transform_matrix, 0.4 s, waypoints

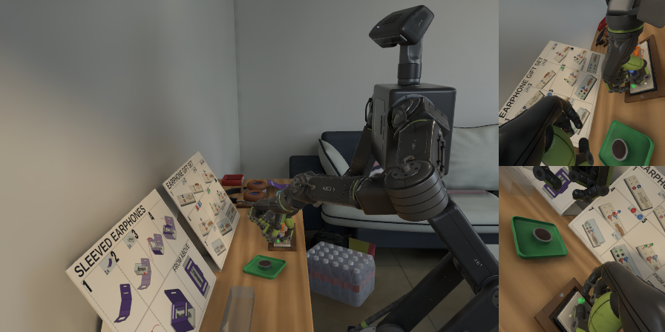R 412 75 11, 8 2 -100, 93 35 8, 7, tips 17 31 106, 18 63 108, 6 43 70, -10 41 62, -22 40 56. L 436 221 109, 34 0 -94, -62 75 -22, 7, tips 18 -31 107, 18 -63 108, 6 -43 74, -10 -40 66, -21 -40 59. Base. Camera 310 1217 567, 15 -96 -25, -99 -15 -3
right matrix: -0.353 0.932 0.079 0.412 0.936 0.352 0.024 0.075 -0.006 0.082 -0.997 0.011; gripper: 0.007; thumb: 0.017 0.031 0.106; index: 0.018 0.063 0.108; middle: 0.006 0.043 0.070; ring: -0.010 0.041 0.062; little: -0.022 0.040 0.056
left matrix: -0.710 -0.617 0.339 0.436 -0.656 0.755 0.000 0.221 -0.256 -0.222 -0.941 0.109; gripper: 0.007; thumb: 0.018 -0.031 0.107; index: 0.018 -0.063 0.108; middle: 0.006 -0.043 0.074; ring: -0.010 -0.040 0.066; little: -0.021 -0.040 0.059
base: 0.000 0.000 0.000

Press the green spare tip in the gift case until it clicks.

right matrix: -0.353 0.935 -0.019 0.402 0.936 0.353 -0.011 0.071 -0.003 -0.021 -1.000 0.024; thumb: 0.017 0.032 0.106; index: 0.017 0.062 0.108; middle: 0.006 0.043 0.073; ring: -0.010 0.040 0.066; little: -0.021 0.039 0.057
left matrix: -0.711 -0.616 0.340 0.436 -0.654 0.757 0.004 0.222 -0.259 -0.219 -0.941 0.109; gripper: 0.006; ring: -0.010 -0.040 0.065
